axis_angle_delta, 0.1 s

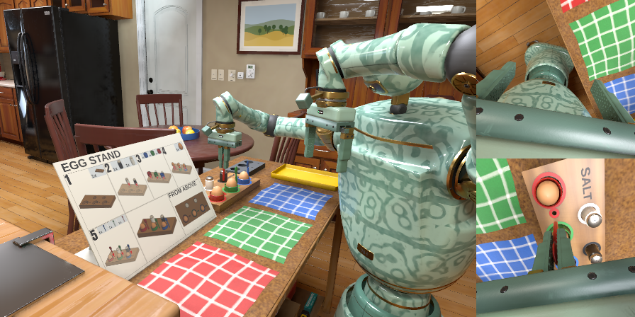R 433 -424 924, 0 0 -100, 63 -78 0, 7. L 349 13 1064, 0 0 -100, 0 -100 0, 110. Base. Camera 788 571 1252, -36 -89 -28, -93 37 4

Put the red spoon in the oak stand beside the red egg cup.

right position: 0.0 0.3 -2.6; rotation: 0.98 -0.16 0.10 0.3; gripper: 0.6
left position: -0.1 -0.1 0.0
base: 0.0 0.0 0.0
